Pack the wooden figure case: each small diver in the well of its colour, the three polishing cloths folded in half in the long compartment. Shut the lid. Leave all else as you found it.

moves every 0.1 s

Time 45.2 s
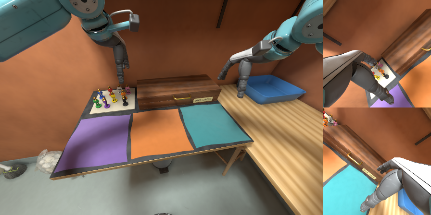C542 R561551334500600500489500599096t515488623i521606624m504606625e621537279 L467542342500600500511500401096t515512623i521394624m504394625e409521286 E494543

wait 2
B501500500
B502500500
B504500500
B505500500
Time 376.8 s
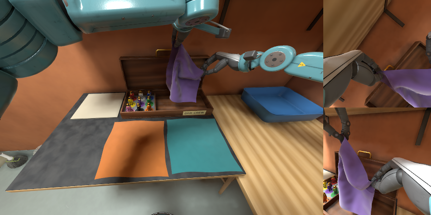C543 R546554363434573515488469594000t514543622i521553624m504556624e622527273 L514525362487584553493553415000t516456622i521445624m504445624e450505290 E497543

Rt501476502i500521501m500516501
Rt501475502i500522501m500515501
Rt500484501i500513500m500511501
Rt500494500
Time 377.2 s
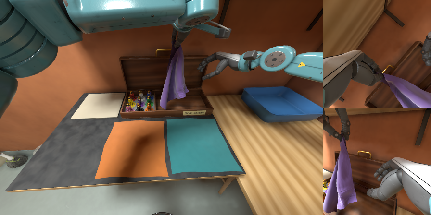C543 R546554363434573515488469594041t515519624i521575625m504573625e622527273 L514525362487584553493553415000t516456622i521445624m504445624e449505290 E497543

hold
hold
hold
hold
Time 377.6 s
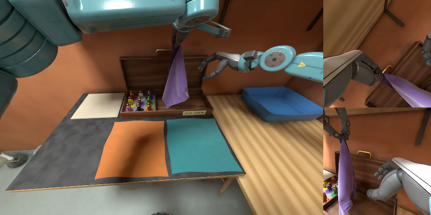C543 R546554363434573515488469594042t515518624i521575625m504575625e622527273 L514525362487584553493553415000t516456622i521445624m504445624e449505290 E497543

hold
R500501500500500501500
R501503500499500502500
R502505500498500503500
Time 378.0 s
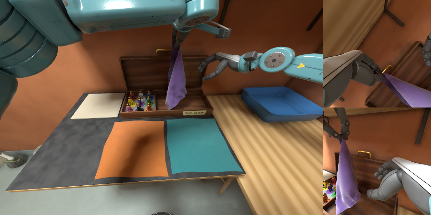C543 R546554363432572515488470595042t515518624i521575625m504575625e622528273 L514525362487584553493553415000t516456622i521445624m504445624e449505290 E497543

R503507500497499504500
R504510500496499506500
R504512500495499506500
R504512499495499507500
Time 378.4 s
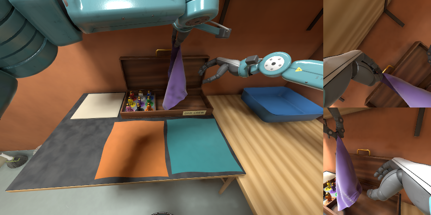C543 R547558362426567509489475596042t515518624i521575625m504575625e623532273 L514525362487584553493553415000t516456622i521445624m504445624e449505290 E497543

R504512499496499507500
R505512500496500507500
R504512500495500507500
R504511500495499506500
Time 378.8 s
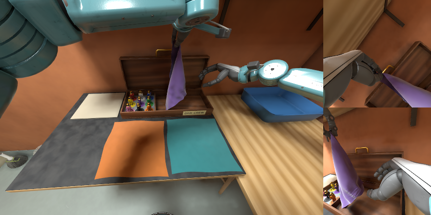C543 R549562362421561505491479597042t515518624i521575625m504575625e623538273 L514525362487584553493553415000t516456622i521445624m504445624e449505290 E497543

R503509499496499505500
R502506499498500504500
R501503500499500502500
hold
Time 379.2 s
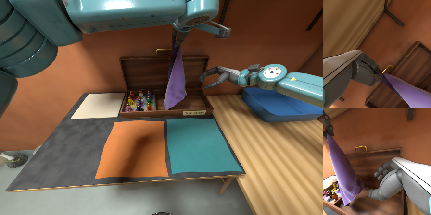C543 R550565362417556502491483598042t515518624i521575625m504575625e624541272 L514525362487584553493553415000t516456622i521445624m504445624e449505290 E497543

R500500500
hold
hold
hold
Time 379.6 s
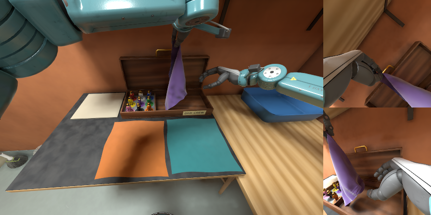C543 R550565362417556502491483598042t515518624i521575625m504575625e624541272 L514525362487584553493553415000t516456622i521445624m504445624e449505290 E497543

hold
hold
hold
hold
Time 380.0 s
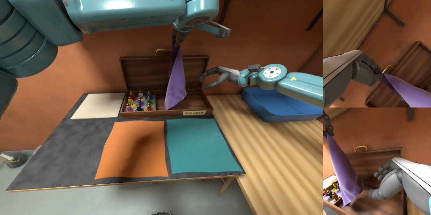C543 R550565362417556502491483598042t515518624i521575625m504575625e624541272 L514525362487584553493553415000t516456622i521445624m504445624e450505290 E497543

hold
hold
hold
hold
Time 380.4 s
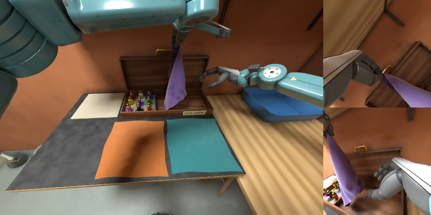C543 R550565362417556502491483598042t515518624i521575625m504575625e624541272 L514525362487584553493553415000t516456622i521445624m504445624e450505290 E497543

hold
hold
hold
hold
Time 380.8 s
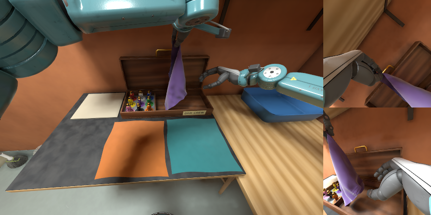C543 R550565362417556502491483598042t515518624i521575625m504575625e624541272 L514525362487584553493553415000t516456622i521445624m504445624e450505290 E497543

hold
hold
R499500500t500502500m500499500e500504501 L500500501500502500500
R498501500499499500500t500506500i500497500m500498500e499506502 L499500501501504500500
R498502500t500502500i500499500e498505504 L498501501502507499500
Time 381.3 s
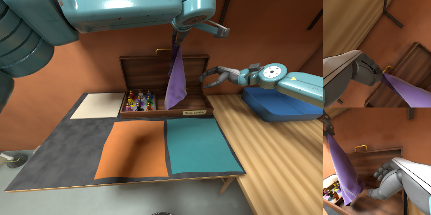C543 R549565361417556501490483598038t515521624i521574625m504574625e623542272 L514524362489583555490554416000t516456622i521445624m504445624e448505290 E497543

R497501500498498500500t500504500i500498500m500498500e497504503 L498500501502510498500e480500501
R496502500498498500500t500498500m500499500e497504504 L498501502502513498500
R495502500498498500500e496504506 L497501503502514498500
R495502500498497500500e496505505 L497502503502514498500
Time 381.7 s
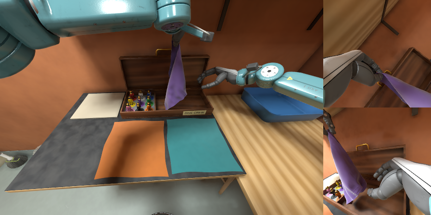C543 R547565361417556497487486598037t515521624i521573625m504573625e622544274 L514525363502581558476557421000t516456622i521445624m504445624e439506291 E497543

R495502500497497501500e496505505 L497501503503514498500
R496502500497498501500 L498501503503514498500
R496503500498498500500 L498502503502514498500
R495502500498498500500 L497501503502514498500
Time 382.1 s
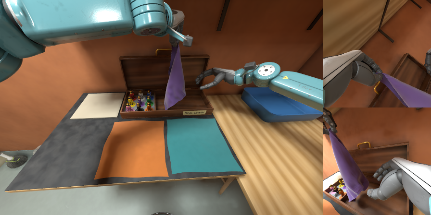C543 R546566361417556492484490598038t515520624i521573625m504573625e621545276 L513525364516579559463560429000t516456622i521445624m504445624e429510292 E497543

R495502500498498500500 L497501503503514498500
R495502500497497500500 L497501503503514498500
R496502500 L498502503503514498500
R495502500498498501500 L498502503502514498500
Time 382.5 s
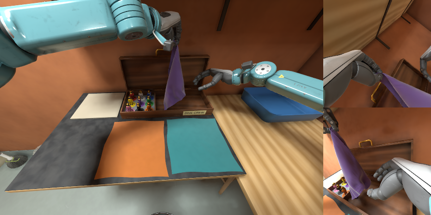C543 R544567361417555488481493598038t515520624i521573625m504573625e619546278 L513526365530576558451564441000t515456622i521445624m504445624e421515292 E497543

R495502500497498501500 L497502503502514498500e489503498
R496502500497497500500 L497501504502514498500
R496502500498497500500 L497501504502514498500
R495502500498498500500 L498502503502514498500
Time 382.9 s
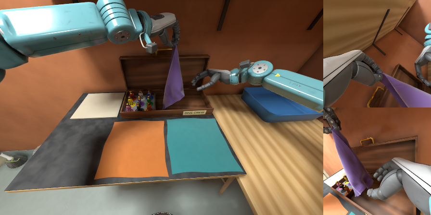C543 R542568361418554482477496597038t515520624i521573625m504573625e618546280 L512526366543573553442567454000t515456622i521445624m504445624e417515291 E497543

R496502500498498500500 L498501503503513498500e497496497
R496502500498498500500 L498500504503511498500
R496502500498498500500 L498500504502510499500
R497502500498498500500 L499501502502509499500
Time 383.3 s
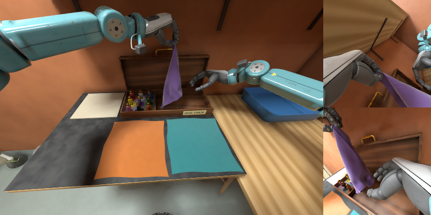C543 R540569360418553478474499597038t515520624i521573625m504573625e616546282 L512526368552571548437570465000t515456622i521445624m504445624e416518292 E497543

R498501501 L499502501501508499500
L499500500
R500500500 L500500500501502500500
hold
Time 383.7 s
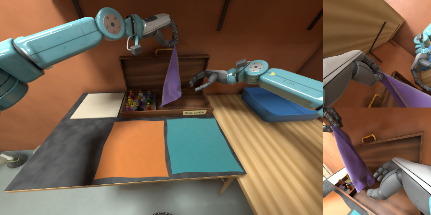C543 R540569360418553478473500596038t515520624i521573625m504573625e615546282 L511526368556570545436571470000t515456622i521445624m504445624e416526294 E497543

hold
hold
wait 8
Rm500499500
R498500502499499501500t500501500
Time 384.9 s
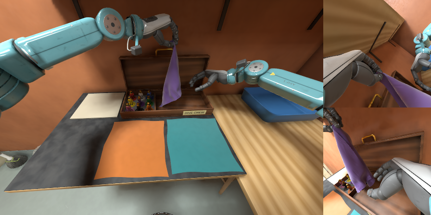C543 R540569360418553478473500596038t515520624i521573625m504573625e615546282 L512526368556569546436571470000t515456622i521445624m504445624e416527294 E497543

R495500505497498501500t500505500i500497500m500498500
R492501509496496502500t500502500i500499500
R490501512495495502500t500503500i500499500m500498500
R488502514494494502500t500508498i500495499m500496499e472509521
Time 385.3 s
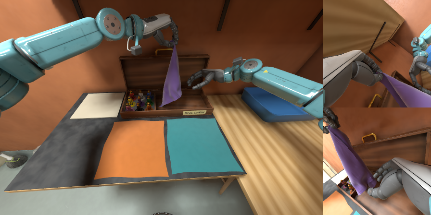C543 R537569364418550471469504595033t515523624i521571625m504571625e610548288 L512526368556569546436571470000t515456622i521445624m504445624e416527294 E497543

R488502514493494502500t500501500i500499500m500499500e468510522
R488502514494494502500t500506499i500496499m500498499e465511521
R489501513495495502500t500496501i500502501m500502500e463512521
R491501511496496502500e465511517
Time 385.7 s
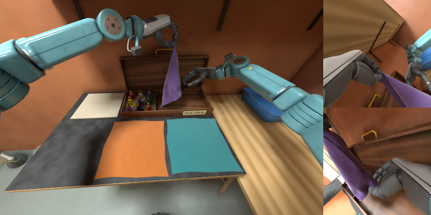C543 R532569369420544460460511591026t515527624i521568625m504569625e595552297 L512527368556570546436571470000t515456622i521445624m504445624e416527294 E497543

R494502507496497501500i500502501e471509511
R497502503
R499501501499500500500
R500500500
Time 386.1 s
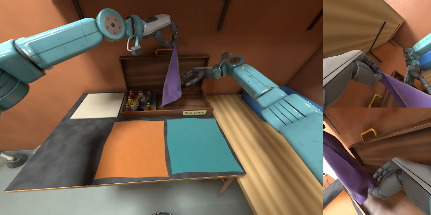C543 R530570371421542456458514589032t515524624i521570626m504570625e588555300 L512527368556569546436571470000t515456622i521445624m504445624e416527294 E497543

hold
hold
R498501499t500501500i500499500
R496501497t500505499i500496499m500499500
